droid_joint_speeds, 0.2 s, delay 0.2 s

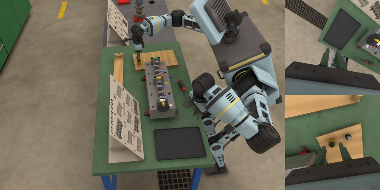R joints 111 50 -87 76 -94 88 25, 590 -381 95, 0 -1 -100, 1 -100 1, 42. L joints 149 78 -91 125 -66 110 -110, 347 366 297, 0 0 -100, 31 -95 0, 21. Torso joints 404. Base. Camera 618 1098 1229, -2 -69 -72, -100 7 -4

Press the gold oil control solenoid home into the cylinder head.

[-0.01, 0.00, 0.00, 0.00, 0.00, -0.01, 0.00, 0.62, 0.00, 0.00, 0.00, 0.00, 0.00, 0.00, 0.00, 0.81, 0.000, 0.000, 0.000, 0.00]
